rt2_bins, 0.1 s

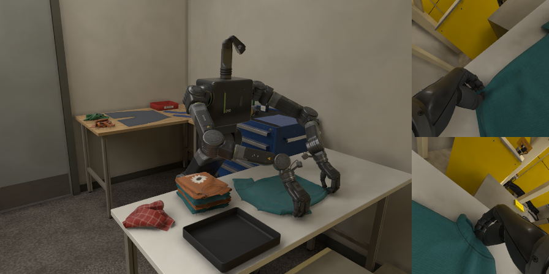R 624 -102 815, 0 0 -100, 100 0 0, 0, tips 15 40 123, 22 54 125, 4 53 125, -13 49 122, -27 51 109. L 571 181 814, 0 1 -100, -100 0 0, 0, tips 17 -43 121, 21 -58 125, 4 -58 124, -13 -55 122, -28 -56 110. Base. Camera 1303 -1098 1482, -77 57 -29, 59 81 2

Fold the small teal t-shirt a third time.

0 128 128 128 128 128 128 255 129 129 128 128 128 128 128 128 128 128 128 128 128 128 128 128 128 128 128 128 128 255 128 128 128 128 128 128 128 128 128 128 128 128 128 128 128 128 128 128
